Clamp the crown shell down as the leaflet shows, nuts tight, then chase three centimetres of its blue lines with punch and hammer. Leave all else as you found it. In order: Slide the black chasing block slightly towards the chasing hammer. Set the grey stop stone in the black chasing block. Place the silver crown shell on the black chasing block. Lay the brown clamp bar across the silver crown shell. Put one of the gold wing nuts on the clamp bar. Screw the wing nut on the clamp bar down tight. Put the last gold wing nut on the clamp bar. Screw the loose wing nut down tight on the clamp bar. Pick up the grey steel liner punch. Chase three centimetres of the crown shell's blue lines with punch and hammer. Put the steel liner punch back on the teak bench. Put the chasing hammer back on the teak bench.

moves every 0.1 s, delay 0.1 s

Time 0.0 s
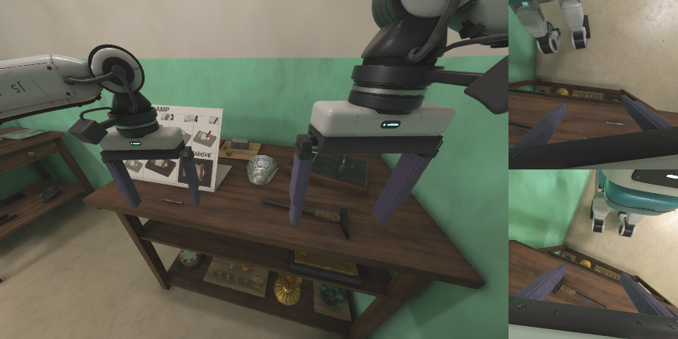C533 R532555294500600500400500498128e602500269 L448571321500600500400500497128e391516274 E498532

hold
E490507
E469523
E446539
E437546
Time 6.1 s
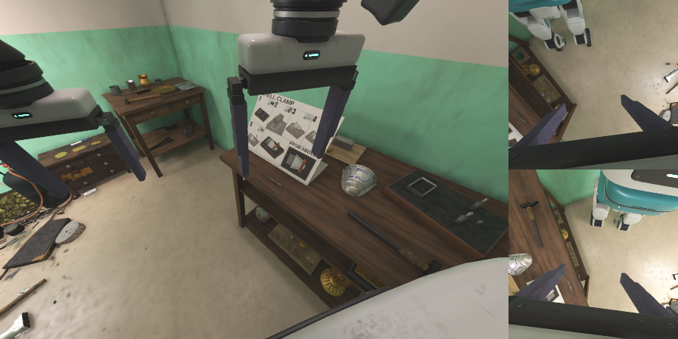C544 R512550302500600500405500470128e586495298 L423566304500600500405500470128e381511243 E482544

B500500540
L501500501 B500500531
B500500523
R501500500 B500500514
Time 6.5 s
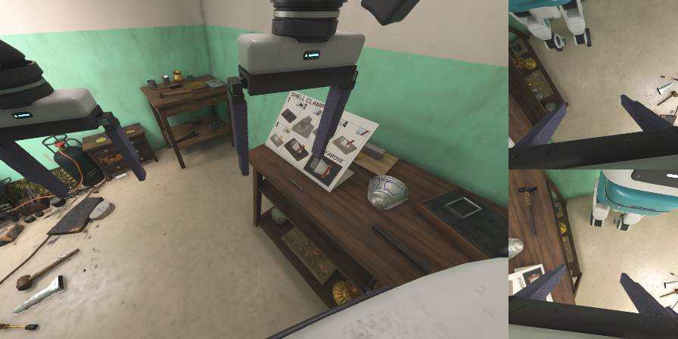C544 R512550302500600500405500470128e586495298 L423566305500600500405500470128e381510243 E482544

B501500504
R501499500 L501499501 B507500493
B517500482
L500501502 B528499471
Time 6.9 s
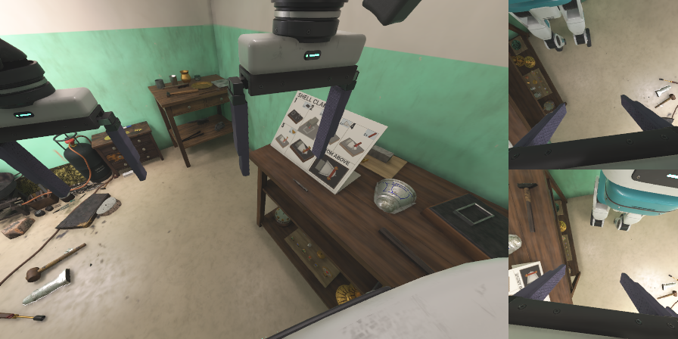C544 R512549302500600500405500470128e586495299 L424566305500600500405500470128e381511244 E482544

R500502503 B538499461
L501501502 B547498453
B554497445
R501500501 B559497440
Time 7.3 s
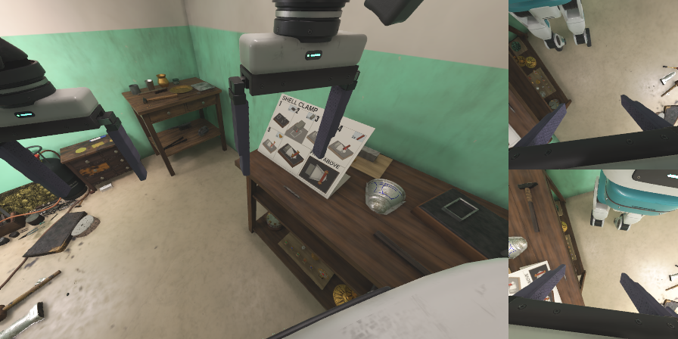C544 R512550302500600500405500470128e586495299 L424566305500600500405500470128e382510244 E482544

B563497436
B565496433
B565495433
B563496435
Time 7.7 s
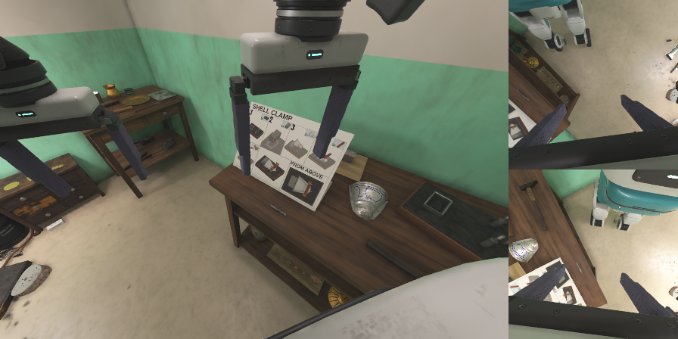C544 R512549302500600500405500470128e587495298 L424566305500600500405500470128e382510244 E482544

B560496438
B555497443
B548498450
B540498459
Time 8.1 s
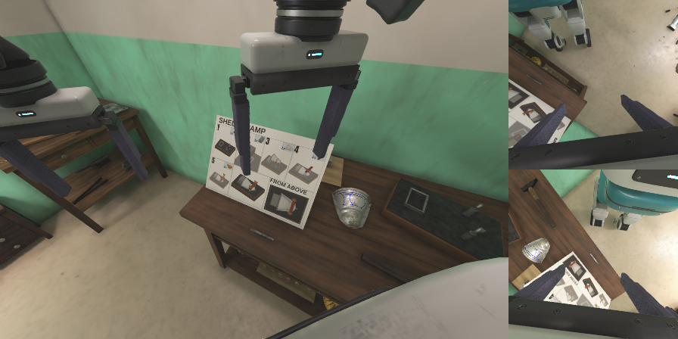C544 R512550302500600500405500470128e587495298 L424566305500600500405500470128e382510244 E482544

B531499468
B521500478
R499499499 B510500489
L499499498
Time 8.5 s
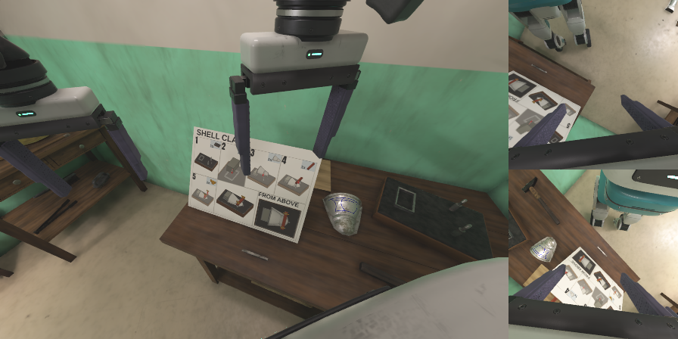C545 R512550302500600500405500470128e586495298 L424566305500600499405500470128e382510244 E482544

R500500498
hold
hold
hold
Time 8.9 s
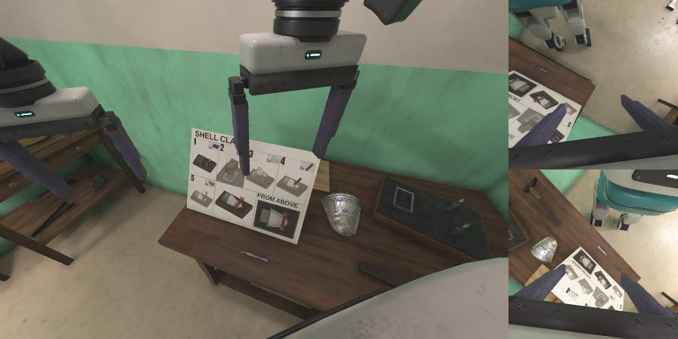C544 R512550302500600500405500470128e586495298 L424566305500600500405500470128e382510244 E482544

hold
R502501501
R510505506
R520510512500501500500
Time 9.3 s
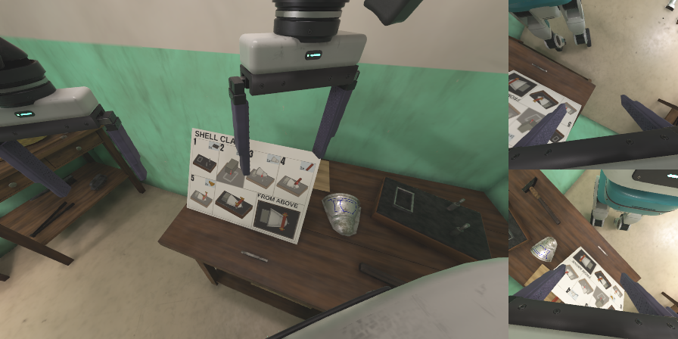C544 R512550302500600500405500470128e586496298 L424566305500600500405500470128e382510244 E482544

R530514517500502500500
R536517520500502500500
R539519523500502500500e532521490
R541520524500502499500
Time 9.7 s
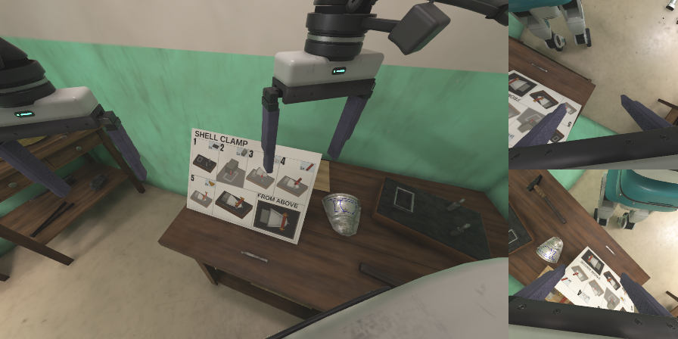C544 R524556309499600500404499472128e597504297 L424566305500600500405500470128e382510244 E482544

R541520523500502499500
R541520522500503500500
R542520518
R544520513501502499500
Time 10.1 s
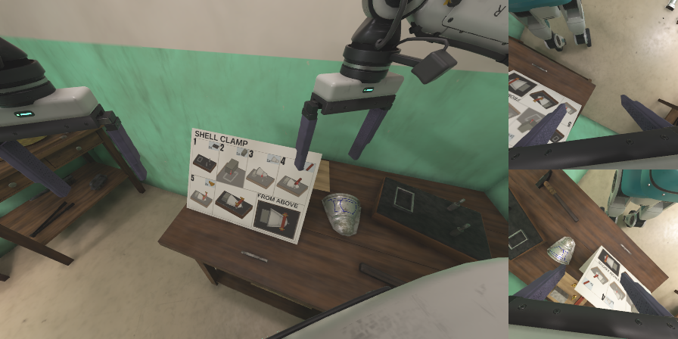C544 R543565319499600499403499476128e611514291 L424566305500600500405500470128e382510244 E482544

R545520507501503499500
R546520502501503499500
R546519499500505499500
R547519497500509499500
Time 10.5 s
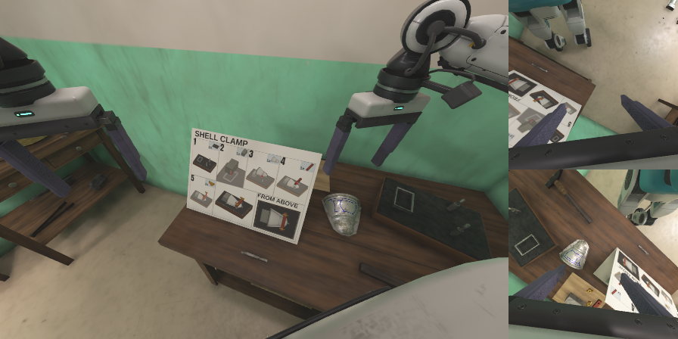C544 R563574323499600500402499479128e622526280 L424566305500600500405500470128e382510244 E482544

R547520496500515499500
R547520496500519499500
R547520496500522499500
R547520497500524500500e509522469
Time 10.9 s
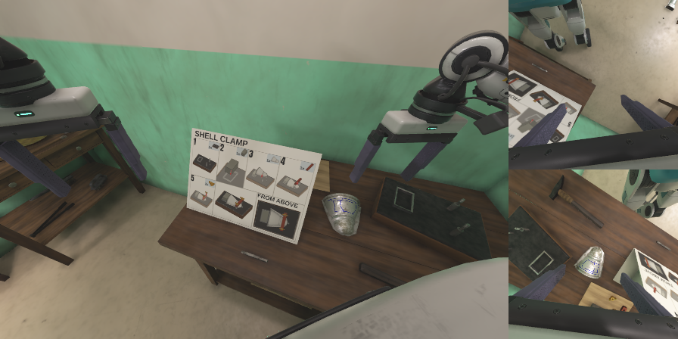C544 R584583321500600500400500500128e630536266 L424566305500600500405500470128e382510244 E482544

R547520497500525500500e506522472
R547519496500525499500
R547520496500525499500
R547521496500525499500
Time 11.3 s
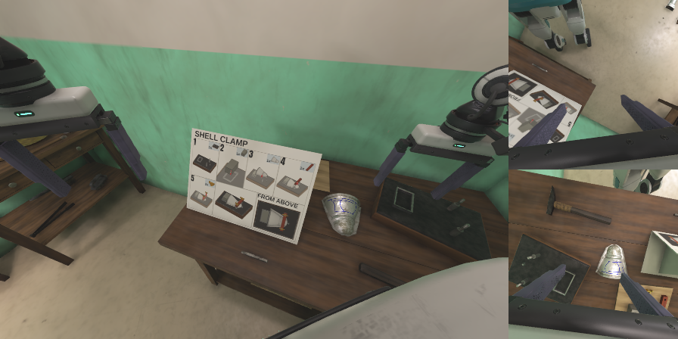C544 R605592319499600500407499537128e633546253 L424566305500600500405500470128e381510244 E482544

R547519497500524499500
R547519497500524499500
R543520497500523499500
R538520498501520499500
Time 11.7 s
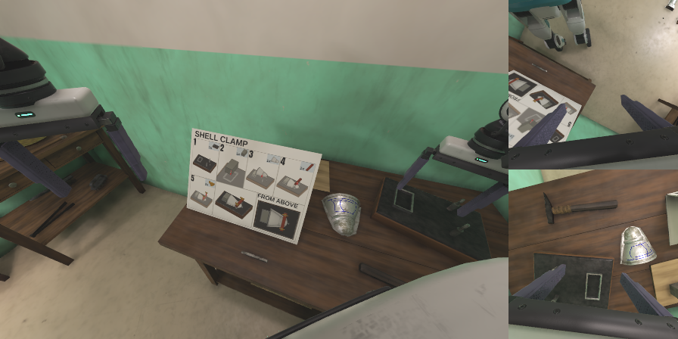C544 R626601317499600499428500569128e634549244 L424566305500600500405500470128e382510244 E482544

R529519498501515499500
R520516498500510499500
R510509499500505499500
hold
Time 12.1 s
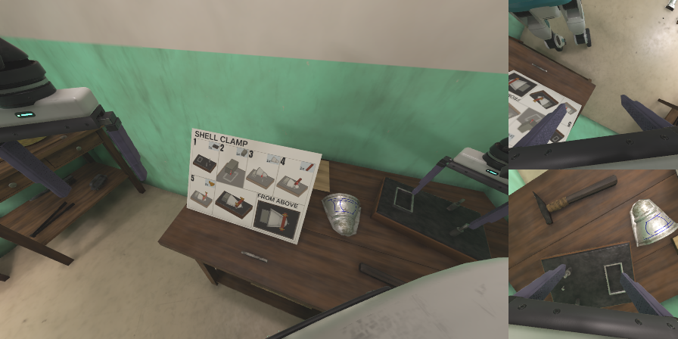C544 R639609316499600500447500585128e634549241 L424566305500600500405500470128e381510244 E482544

hold
hold
E498500
E482500
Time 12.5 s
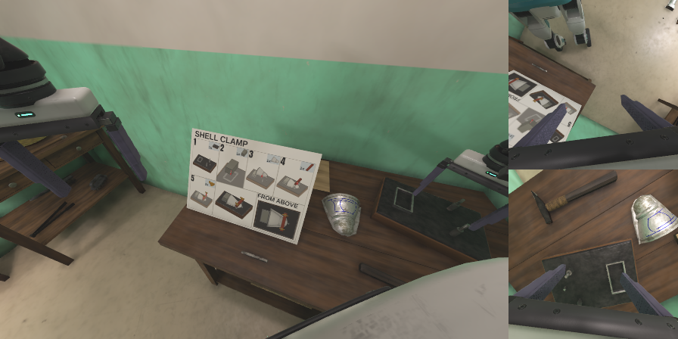C544 R640610316500600500448500585128e634549241 L424566305500600500405500470128e382510244 E482544

E453500
E421500
E399500
E396500
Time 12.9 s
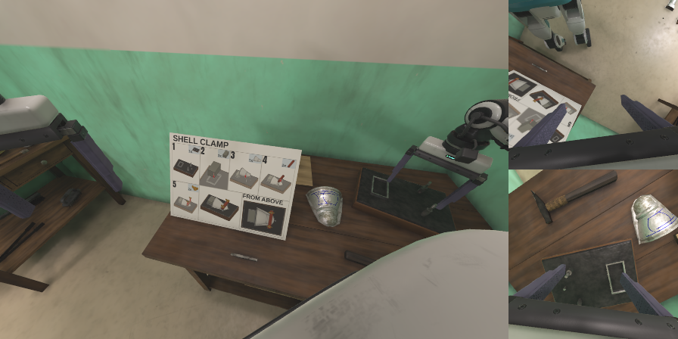C544 R623610338500600500434500575128e630549263 L412566292500600500411500455128e380510224 E472544

E414500
E446500
hold
hold
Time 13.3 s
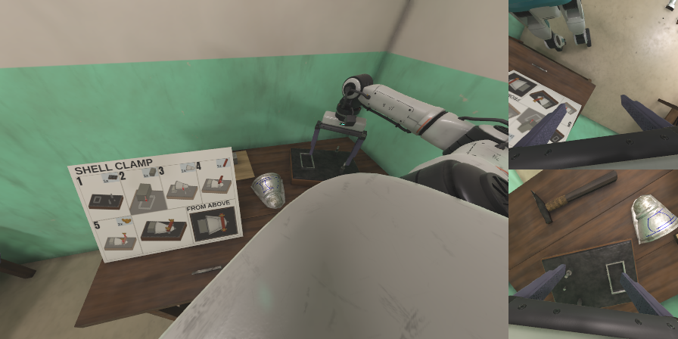C544 R571610377500600500411500545128e606549311 L393566253500600500435500424128e390510179 E450544

hold
hold
hold
hold
R499507501
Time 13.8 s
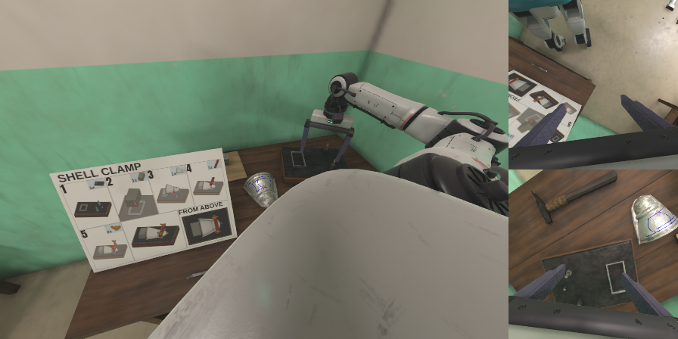C544 R566610379500600500409500542128e603549314 L392566250500600500438500422128e391510176 E448544

R499514502
R499519501
R499523500
R499525500e499503501
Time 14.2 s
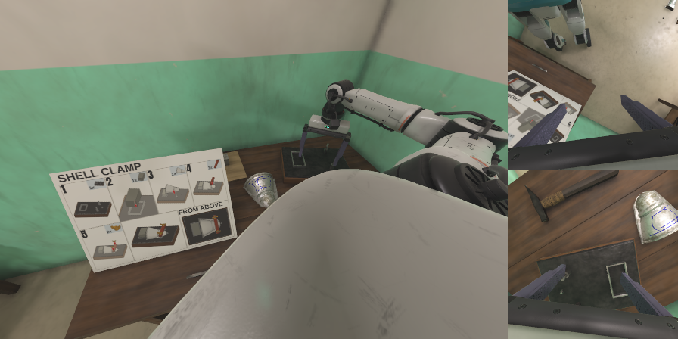C544 R565616380500600500409500542128e603549314 L392566250500600500438500422128e391510176 E448544

R500524501e498504502
R500520501e499502501
R500516499500499500500
R502509497500497500500
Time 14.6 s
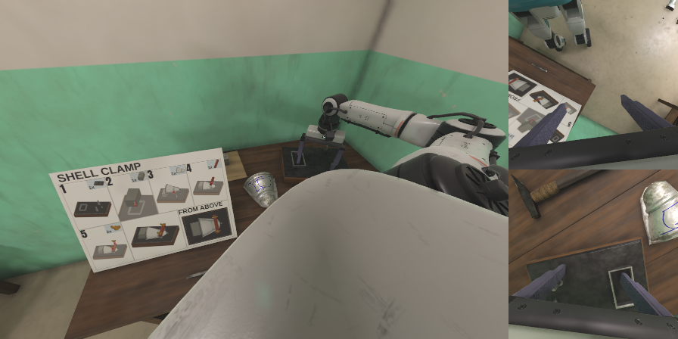C544 R565626380500600500409500541128e602549315 L392566250500600500438500422128e391510176 E448544

R504502496500494500500
R506500494500492501500
R508500490500490500500
R509500487500487500500
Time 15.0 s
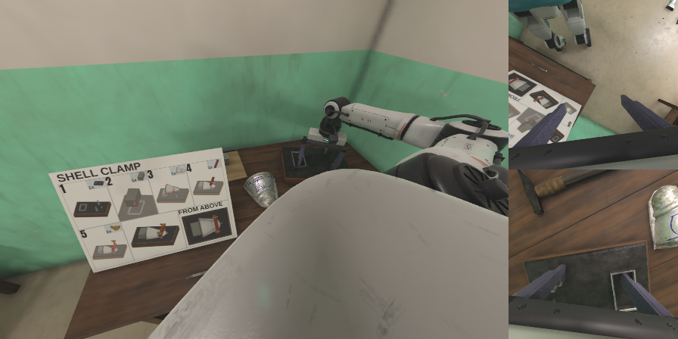C544 R567627378500600500406500534128e603550313 L392566250500600500438500422128e392510175 E448544

R509500488499485500500
R508500490499485500500e505505490
R507500491500485499500
R507500491500485499500
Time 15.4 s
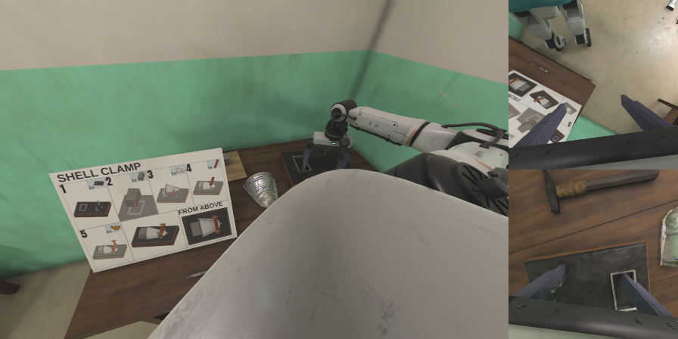C544 R571627374500600500402500518128e606551308 L392566250500600500438500422128e391510176 E448544

R507500491499485500500
R506500492499487500500
R504500494500489500500
R502499497500494500500
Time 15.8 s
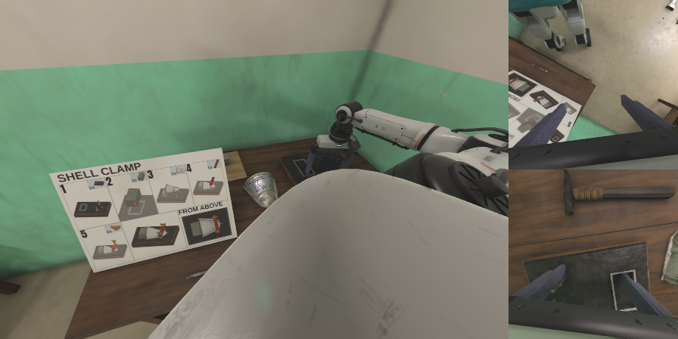C544 R573627371500600500400500503128e608552305 L392566250500600500438500422128e391510176 E448544

R501498499500499500500
R500497499499502500500
R500497500500503500500
R500498500500502500500e499502501
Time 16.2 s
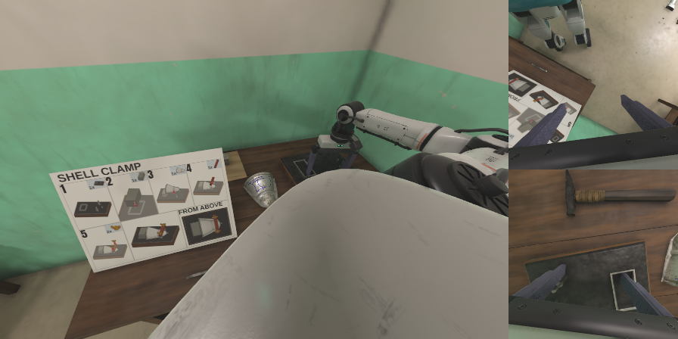C544 R574627370500600500400500505128e608551304 L392566250500600500438500422128e391510176 E448544

Re499504500
hold
hold
R500489500
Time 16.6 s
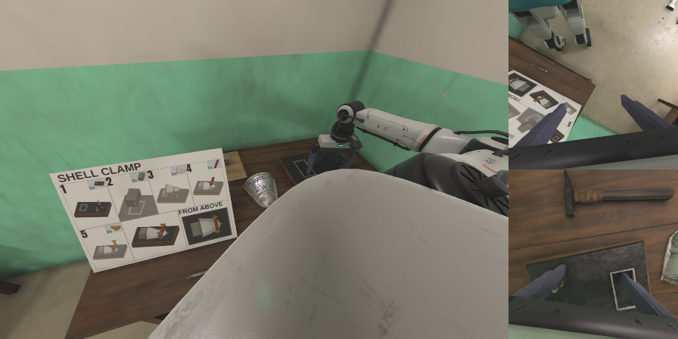C544 R574626370500600500400500506128e608553303 L392566250500600500438500422128e391510176 E448544

R500477500
R498469501500501500500e500496502
R495466502500503500500e498498505
R487470506500507500500e494498512
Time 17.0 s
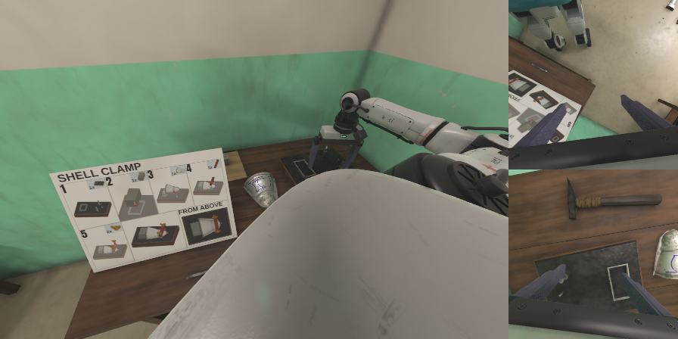C544 R573616370500600500400500507128e609551304 L392566250500600500438500422128e391510176 E448544

R477478510500512500460
R466490515499518500460
R458500519499523500460
R453507521500526499500
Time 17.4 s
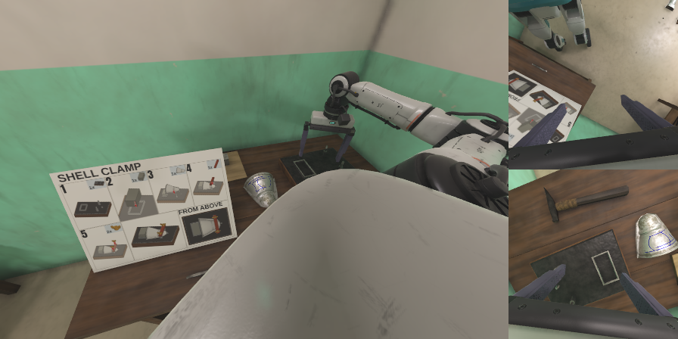C544 R561608376500600500404500529128e604548312 L392566250500600500438500422128e391510176 E448544

R451510522501526500500
R451510522501526501460
R451510522501527501500
R451510522501527501500
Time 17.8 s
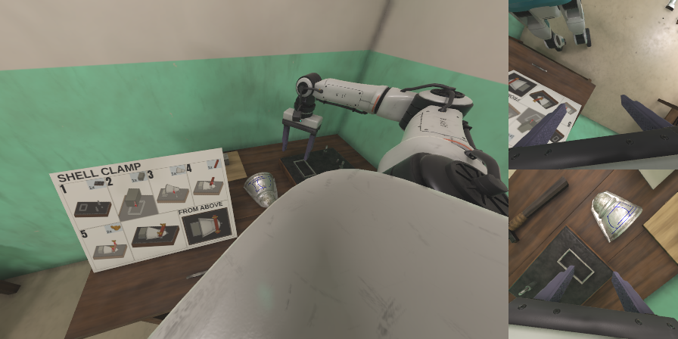C544 R540612386501600499424501564088e591540328 L392566250500600500438500422128e391510176 E448544

R450510522501527501500
R450510522501527501500e451486524
R451510522501526501500e447488522
R453510522501525501500
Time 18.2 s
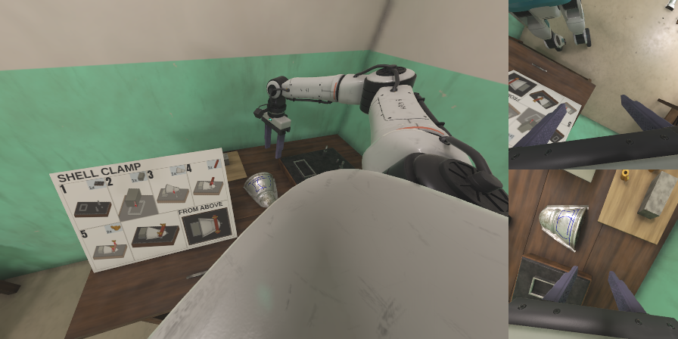C544 R518617395501600499456501590071e571534341 L392566250500600500438500422128e391510176 E448544

R455511520501524500500
R462509518501521500500
R471507514501516501500
R485504508501509501500
